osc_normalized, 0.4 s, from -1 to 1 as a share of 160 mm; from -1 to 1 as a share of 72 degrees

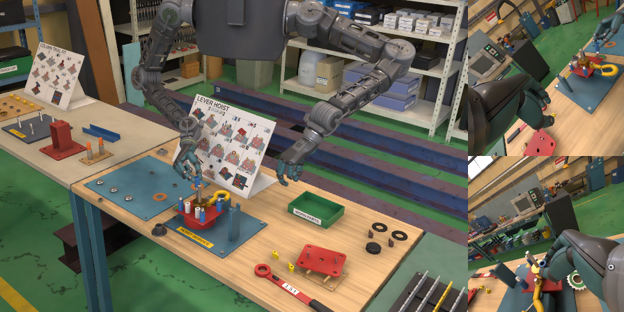R 402 -60 130, 49 69 -53, 81 -59 -1, 3, tips 15 34 124, 16 61 125, 7 45 63, -10 43 56. L 473 265 215, -1 0 -100, -70 72 1, 26, tips 15 -26 124, 23 -67 125, 6 -67 125, -10 -40 66. Base. Camera 1734 375 947, -86 -20 -46, -23 97 2

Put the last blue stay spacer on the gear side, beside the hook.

[0.004, -0.001, -0.058, 0.000, 0.000, 0.000, 1.00, 0.000, 0.000, 0.000, 0.000, 0.000, 0.000, 0.000, 0.000, 0.000, 0.000, 0.000, 0.000, 0.000, 0.000, 0.000, 0.000, 0.000, 0.000, 0.45, 0.000, 0.000, 0.000, 0.000, 0.000, 0.000, 0.000, 0.000, 0.000, 0.000, 0.000, 0.000, 0.000, 0.000, 0.000]
